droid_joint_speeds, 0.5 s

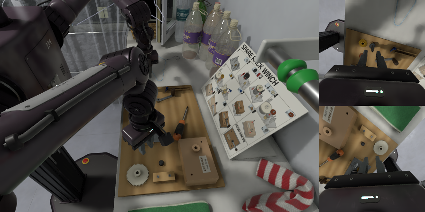R joints 129 45 -121 125 -73 21 36, 396 -178 155, 0 0 -100, -77 -64 0, 22. L joints 125 53 -127 122 -73 13 75, 409 237 115, 0 0 -100, 98 19 0, 26. Torso joints 721. Base. Camera 411 -460 626, 6 69 -72, 100 -9 0

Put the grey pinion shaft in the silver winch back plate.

[0.13, 0.42, -0.23, -0.13, -0.19, -0.08, -0.60, 0.80, -0.01, 0.00, 0.00, 0.00, 0.01, -0.01, 0.00, 0.76, 0.002, 0.000, 0.000, 0.000]
